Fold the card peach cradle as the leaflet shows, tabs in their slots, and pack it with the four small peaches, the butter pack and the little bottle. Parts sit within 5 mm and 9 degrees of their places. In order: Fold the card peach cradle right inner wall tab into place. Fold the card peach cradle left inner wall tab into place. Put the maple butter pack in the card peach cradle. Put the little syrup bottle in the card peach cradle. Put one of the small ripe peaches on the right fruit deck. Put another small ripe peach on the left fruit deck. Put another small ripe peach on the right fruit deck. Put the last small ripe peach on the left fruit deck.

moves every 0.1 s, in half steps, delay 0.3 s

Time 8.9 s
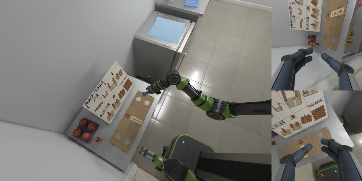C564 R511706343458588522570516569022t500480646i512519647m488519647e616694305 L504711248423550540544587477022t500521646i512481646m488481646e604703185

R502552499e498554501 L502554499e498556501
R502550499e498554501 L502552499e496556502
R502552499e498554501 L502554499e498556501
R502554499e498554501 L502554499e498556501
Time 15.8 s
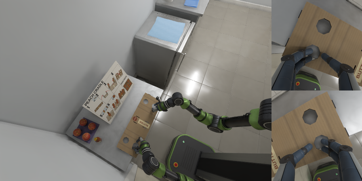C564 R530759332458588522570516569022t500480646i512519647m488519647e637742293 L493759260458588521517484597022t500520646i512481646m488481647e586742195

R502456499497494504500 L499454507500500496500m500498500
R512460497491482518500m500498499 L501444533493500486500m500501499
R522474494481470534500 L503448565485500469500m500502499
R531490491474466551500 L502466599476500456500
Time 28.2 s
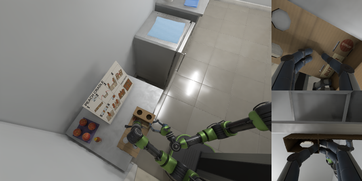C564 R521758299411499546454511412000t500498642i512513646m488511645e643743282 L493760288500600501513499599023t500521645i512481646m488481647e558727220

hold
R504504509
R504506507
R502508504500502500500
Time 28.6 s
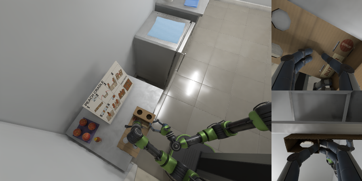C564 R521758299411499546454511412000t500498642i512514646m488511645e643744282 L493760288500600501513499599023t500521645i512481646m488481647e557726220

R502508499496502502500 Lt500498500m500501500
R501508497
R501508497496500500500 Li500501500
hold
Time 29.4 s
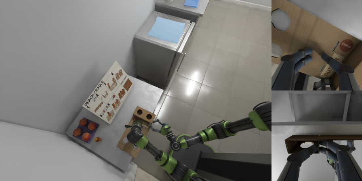C564 R521759300411499546454508412000t500498642i512513645m488512645e643743282 L493760288500600500513500599022t500520645i512481646m488481646e558727220

R500504500487500506500t500499500i500501500m500501500
R500504500480500510500t500498500i500502500m500502500 L501510497t500498501
R502504499475500512500t500497500i500503500m500503500 L506488499504502498500
R504504498471500514500t500497500i500504500m500504500 L512466501513508496500
R508502494475500512500t500486502i500507501m500508501 L528462506533518490500t500499500m500499500
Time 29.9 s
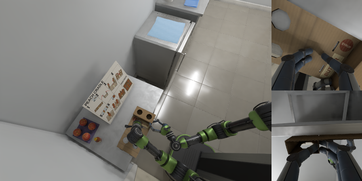C564 R521759300411499546454505412000t500497643i512513645m488513645e643744282 L493760288500600500513500599022t500520645i512482647m488481646e558727220

R517500489482500509500t500486502m500506501 L541472511556528486500t500501499
R530498483489500505500t500489502i500503501m500502501 L552488510570532483500i500500499
R540498478t500495501i500500501 L554492509582530484500
R547498477 L552488501586524489500t500501500
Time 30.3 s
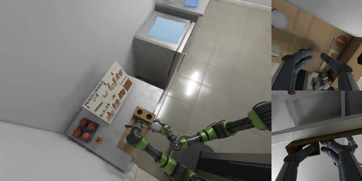C564 R521760299411500546454488412014t500487644i512519646m488519646e644744282 L495756289503599511519489598020t500519646i512481647m488482646e558727219

R550496475499502503500i500499500 L548484494590516493500
R539476481490504507500t500499500 L543480483593506499500
R526454489480510514500 L540478472593498503500
R505442502464516527500 L536482456590488511500
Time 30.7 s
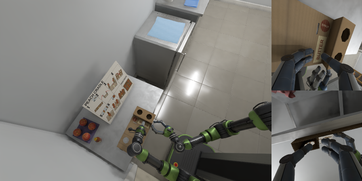C564 R528760296411500546454484412023t500480645i512520647m488520647e649744283 L504755291515585550531448579022t500520645i512481646m488481647e563733209

R490442512449524536500 L533490446587480518500
R481450516438530542500 L530498434581468525500
R480458519434534543500 L526506427575458530500
R480466519433536544500 L522512418565444533500
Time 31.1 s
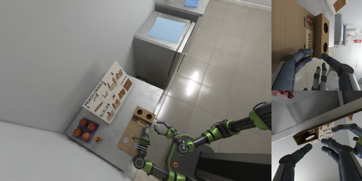C564 R531753295414499552451469418023t500479645i512520647m488520647e651744284 L510751287512551585534417545022t500520645i512481646m488481647e575740199

R480470519432536542500 L514516411555434531500
R479474517432538542500 L501520402542424526500
R479478517433540540500 L488526394532418520500
R479484517434542539500 L478536388520414513500
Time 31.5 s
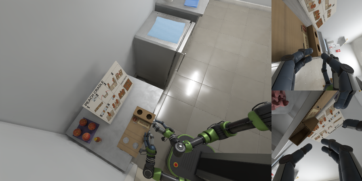C564 R528746298426501567451432446023t500479645i512520647m488520647e643743281 L514751276485513598541411518022t500520645i512481646m488481647e593744191

R479486517434544537500 L472546384511412504500
R479488517433544535500 L471556383500414496500
R478490515433546535500 L470564390493422490500
R478492515434548533500 L467556420490440489500
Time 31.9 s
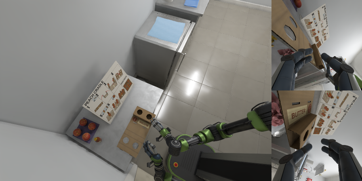C564 R525743301441513580462409487023t500479645i512520647m488520647e632742279 L511754259443493582542412521022t500520645i512481646m488481647e610744185

R478494515435550530500 L465542452491458491500
R478496518434550528500 L472524480
R476498519435552525500 L483510493496488497500
R476500519434552524500 L495502498
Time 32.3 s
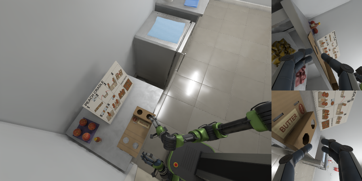C564 R521743304458535584482406530023t500479645i512520647m488520647e622738278 L505764242415498553526411538022t500520645i512481646m488481647e620742181

R476502519434554519500
R475502521433554517500
R474502524432554516500
R475504526433556513500
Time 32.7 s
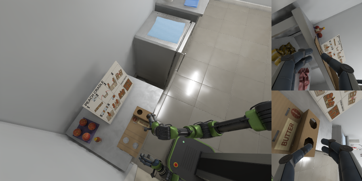C564 R518743306473557578505420560023t500479645i512520647m488520647e611734281 L501766240411500547522411541022t500520645i512481646m488481647e619742181

R476502528432556511500
R477500529431556509500
R477500529430554508500
R479502530431554505500
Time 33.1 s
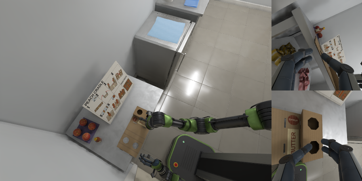C564 R514745309489581558533448579023t500479645i512520647m488520647e603730287 L501766240411500546521412541022t500520645i512481646m488481647e619742181

R479506530433552504500
R485520523448540503500
R492532515465526502500
R498538505483514502500
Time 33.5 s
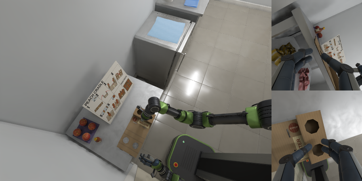C564 R510746313499597525560481578023t500479645i512520647m488520647e598725297 L501766240411500546521412541022t500520645i512481646m488481647e619742181

R501534502492506502500
R502524499
hold
hold
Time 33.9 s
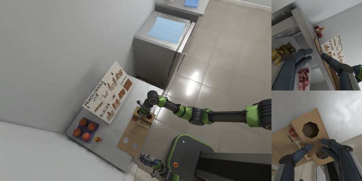C564 R508751315500600501574499568023t500479645i512520647m488520647e598724302 L501766240411500546521412541022t500520645i512481646m488481647e619742181

Rm500501501
R502514499t500500501i500501501
hold
hold
R503516501t500499501
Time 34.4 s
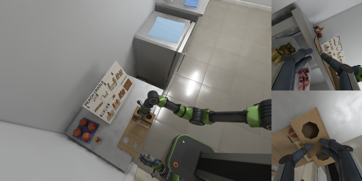C564 R507751315500600500574500567023t500479645i512520646m488520646e598724303 L502766240411500546522412541022t500520645i512481646m488481647e619742181

hold
hold
L499500503
Rt500498501
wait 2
L485498510
Rt500497500 L468498520
L455494527
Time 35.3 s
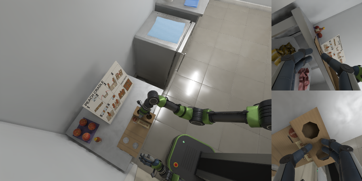C564 R507751315499600500574501567023t500480646i512520646m488520646e598724303 L502766240411500546522412541022t500520645i512481646m488481647e619742181

L454486529
L469464524
Rt500498501 L486442518
L498426514
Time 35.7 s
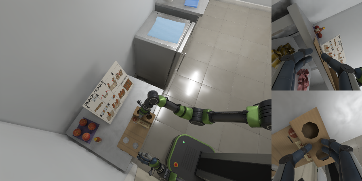C564 R508751315500600500574500567023t500479645i512519646m488519646e598724303 L497765243411500546522412541022t500520645i512481646m488481647e615743182

L504420513
Ri500501502m500502502 L506424513
L507434510
Ri500502502 L505454506
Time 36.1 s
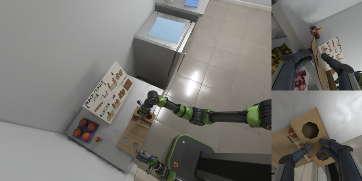C564 R507751315500600500574500567023t500479645i512520646m488519646e598724303 L494757246411500546521412541022t500520645i512480646m488481647e614743182

Rt500498501
Li500501500
Rm500503501 Lm500503499
hold
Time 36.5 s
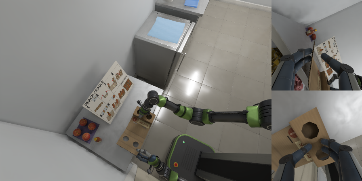C564 R507751315500600500574500567023t500479645i512519647m488519647e598724303 L495747248411500546521412541023t500520645i512480647m488479647e617743181

Ri500503501
Lt500495500i500505500m500501500
hold
Rm500503501 Lt500495500i500501500
Lt500495500i500499500
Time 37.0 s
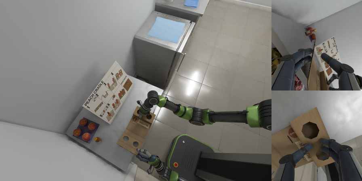C564 R507751315500600500574500567023t500479646i512520647m488520647e598724303 L495747248411500546521412541023t500520645i512481647m488479647e617742180

Lt500495500
Lt500495500
Lt500495500
Ri500503501 Lt500495500
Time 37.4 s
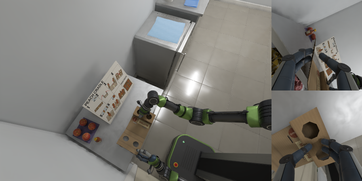C564 R507751315500600500574500567023t500479645i512520647m488520646e598724303 L495746248411500546521412541016t500513646i512481647m488479647e617742180

Lt500498499i500503499m500503499
Lt500491495i500510497m500510497
Rm500503502 Lt500482489i500518493m500518493
Rt500497501 Lt500477484i500522490m500523490
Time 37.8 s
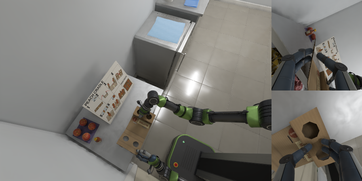C564 R507751315499600500574500567023t500479645i512520646m488520646e598724303 L495746248411500546521412541011t500508646i512481647m488479647e617742180

Lt500482488i500518492m500519492
Lt500482489i500518492m500520492
hold
hold
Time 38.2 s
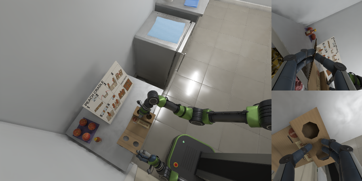C564 R507751315500600500574500567023t500479645i512520646m488520646e598724303 L495747248411500546521412541000t500501641i512488645m488485645e617743180

L501498502496498502500t500482488
L504494507481498511500
Rm500504502 L506488513463500520500
L511482519445500529500
Ri500503502 L514478524433500535500
L516478528425500539500
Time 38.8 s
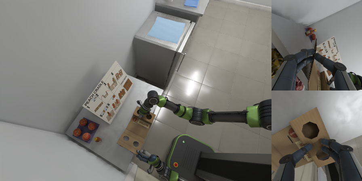C564 R507751315500600500574500567023t500479645i512520646m488520646e598724303 L495746248411500546522413544000t500501641i512488645m488486645e617742180

Rt500496501 L517480530422500541500
L518482531422502541500
L518484531422502541500i500520491m500516493
L518486531422502541500
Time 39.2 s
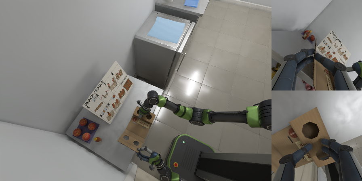C564 R507751315500600500574500567024t500479646i512520647m488520647e598724303 L497743251411500545536438570000t500501641i512487645m488487645e618742180

Rt500498501 L518488531422500541500
L516490532420500541500
Ri500504501 L516490532420500541500
L516492532420500541500
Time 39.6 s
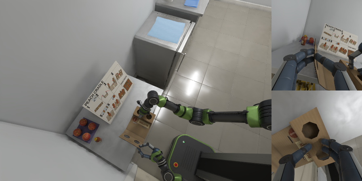C564 R507751315500600500574500567024t500478646i512520647m488520647e598724303 L499740256411500546545476586000t500501641i512487645m488488645e619742179

L516494532420500541500
Rm500504501 L518496531420500541500
Rt500498500 L519498533422500541500i500522490m500513494
L519500533422498541500
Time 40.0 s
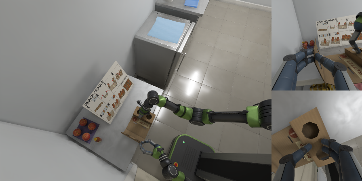C564 R507751315499600500574500567024t500478646i512520647m488520647e598724303 L502739262411500546544531585000t500501642i512486646m488489645e618742178

L519502535420498541500
L519504535420498541500
Rt500499501 L519506535420500541500
Rm500504502 L519510533420500541500
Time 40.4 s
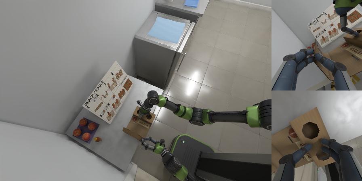C564 R507751315499600500574500567025t500478645i512520646m488520646e598724303 L505739268411500546532572562000t500502642i512486646m488489645e614743177

L519512533420500541500
L519516533422498541500
L519520533422498541500
L518522531422498541500
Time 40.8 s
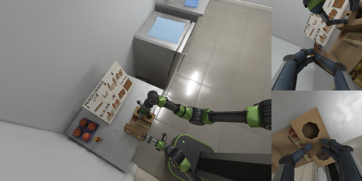C564 R507751315499600500574500567024t500479645i512520646m488520646e598724303 L508740273411500546512596524000t500502642i512486646m488489645e608743179

Rm500503502 L517524530420498541500
L516526528420498541500
Ri500503502 L515526526422500541500
L513528522422500541500
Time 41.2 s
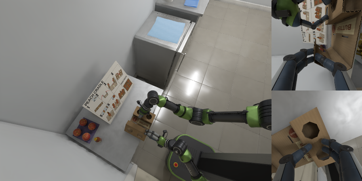C564 R507751315499600500574501567024t500479646i512520646m488520646e598724303 L510743278411500546492599486000t500502642i512486646m488489645e604744183

L512530521422500541500
L511532517422498541500
L507532514422498541500
L506532513422498541500t500481489i500523489
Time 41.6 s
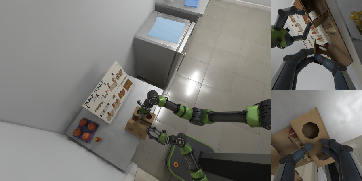C564 R507751315499600500574500567024t500478646i512520647m488520647e598724303 L513748283411500546469575442000t500502642i512486646m488489645e601744189

Rt500499500 L504532509422500541500
Rt500500499 L504528507431500536500
Rt500500499 L502524504440500532500
Rt500501500i500504501 L502520504454500525500
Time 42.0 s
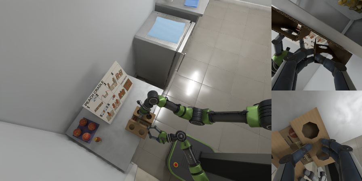C564 R507751315499600500574500567024t500478646i512520647m488520647e598724303 L514752285411500546458541419000t500502642i512486646m488489645e599744193

L502516504467500519500
L502512504
L501508502
L500506500
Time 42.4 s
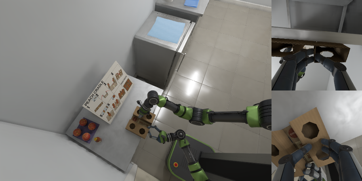C564 R507751315500600500574500567024t500478645i512520647m488520647e598724303 L514757286411500546454496411000t500502642i512486646m488489645e599744195

Rm500504501
L500506500498498501500
hold
Rm500504502
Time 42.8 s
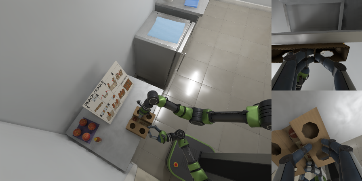C564 R507751315500600500574500567024t500479645i512520647m488520647e598724303 L515758287411500546454487412000t500502642i512486645m488489645e598744196

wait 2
L500504500497498499500t500481488m500512495
L499504498
hold
Ri500504502 L498504496
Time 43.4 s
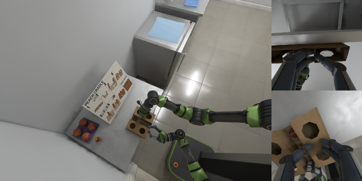C564 R507751315499600500574500567024t500479645i512520646m488520646e598724303 L515758287411499546455487412000t500502642i512486645m488489645e598744197

L497504495498500501500
hold
L496504493
hold
L496504493
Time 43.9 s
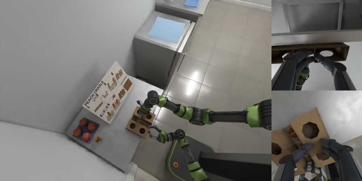C564 R507751315499600500574500567024t500479645i512520646m488520646e598724303 L515758287411500545455486412000t500501642i512486645m488488645e598744197

L496504493
L496502493
L497502495502498499500
Rm500505502 L497504495504498498500
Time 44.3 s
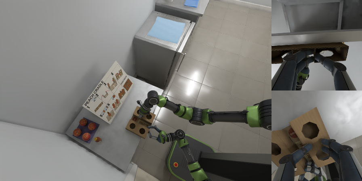C564 R507751315499600500574500567024t500479645i512520646m488520646e598724303 L514758286411500546455485412000t500501642i512486645m488488645e598744196

L498506496507498496500
Ri500505502 L500508500513498494500
L500508500512498492500
hold
